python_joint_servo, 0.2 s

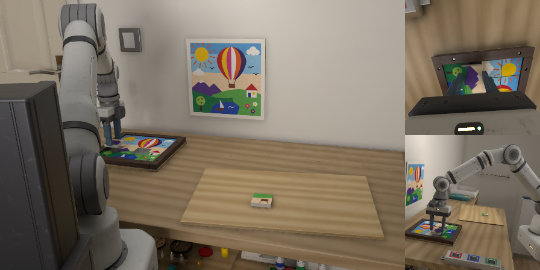R joints -10 44 80 0 56 -65, 682 111 55, 0 0 -100, 96 -26 0, 46. Torso joints 428. Base. Camera -669 -313 561, 94 9 -34, 8 -100 -4
arm.servo_j([-0.176, 0.774, 1.402, 0.001, 0.970, -1.128])
arm.gripper.move(0.046)
torso.move(0.428)
base.move(0.000, 0.000, 0.000)

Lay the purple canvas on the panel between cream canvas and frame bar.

arm.servo_j([-0.177, 0.777, 1.399, 0.005, 0.967, -1.138])
arm.gripper.move(0.037)
